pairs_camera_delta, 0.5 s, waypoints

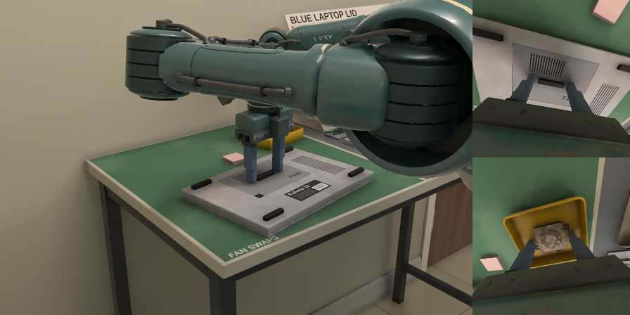R 86 -61 1261, 1 93 37, 74 -25 62, 65. L 54 25 1010, 1 93 37, 71 -27 65, 63. Base. Camera 425, -2 -93 -36

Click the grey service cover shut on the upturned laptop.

R: position x=+0 y=-30 z=-12 rotation rx=+0.0 ry=-0.1 rz=+0.0 | L: position x=-1 y=-26 z=-14 rotation rx=-0.1 ry=+0.0 rz=+0.1
